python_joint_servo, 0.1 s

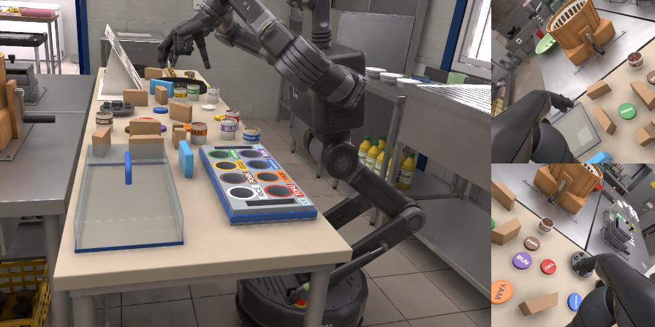R joints 117 50 -73 121 80 -97 68, 463 -176 208, 0 0 -100, 100 0 0, 96, tips 15 -12 123, 23 106 124, 6 106 125, -10 40 72, -21 37 70. L joints 122 45 -73 103 81 -98 55, 516 193 268, 0 0 -100, -100 0 0, 96, tips 15 12 123, 23 -106 124, 6 -106 125, -10 -40 66, -22 -39 60. Torso joints 175. Base. Camera 631 1343 457, -24 -90 -37, -97 22 8
right.servo_j([2.048, 0.873, -1.280, 2.103, 1.393, -1.701, 1.188])
right.gripper.move(0.096)
right.move_thumb(0.015, -0.012, 0.123)
right.move_index(0.023, 0.106, 0.124)
right.move_middle(0.006, 0.106, 0.125)
right.move_ring(-0.010, 0.040, 0.072)
right.move_little(-0.021, 0.037, 0.070)
left.servo_j([2.124, 0.793, -1.273, 1.798, 1.411, -1.713, 0.966])
left.gripper.move(0.096)
left.move_thumb(0.015, 0.012, 0.123)
left.move_index(0.023, -0.106, 0.124)
left.move_middle(0.006, -0.106, 0.125)
left.move_ring(-0.010, -0.040, 0.066)
left.move_little(-0.022, -0.039, 0.060)
torso.move(0.175)
base.move(0.000, 0.000, 0.000)

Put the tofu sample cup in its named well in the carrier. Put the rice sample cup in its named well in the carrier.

right.move_index(0.024, 0.105, 0.125)
right.move_middle(0.005, 0.106, 0.125)
right.move_ring(-0.010, 0.040, 0.068)
right.move_little(-0.021, 0.038, 0.061)
left.move_index(0.024, -0.105, 0.125)
left.move_middle(0.005, -0.106, 0.125)
left.move_little(-0.021, -0.039, 0.060)
